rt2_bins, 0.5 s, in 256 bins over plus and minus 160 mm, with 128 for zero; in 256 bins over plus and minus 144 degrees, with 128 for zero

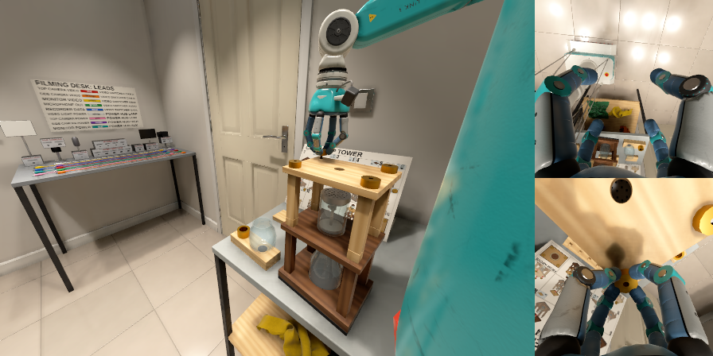R 304 -474 327, 1 0 -100, 100 0 1, 18, tips 0 -13 123, 17 0 122, 0 18 122, -15 0 122. L 307 320 453, 1 0 -100, 63 77 0, 77, tips 0 45 123, 45 0 123, 0 -46 123, -46 0 123. Base. Head -50 20. Camera 136 -71 406, 61 -72 -34, -77 -64 0

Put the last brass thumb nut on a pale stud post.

0 128 128 123 128 128 128 249 128 128 128 128 128 128 128 128 128 128 128 128 128 128 128 128 128 128 98 128 128 128 128 128 128 128 128 128 128 128 128 128 128 128 128 128
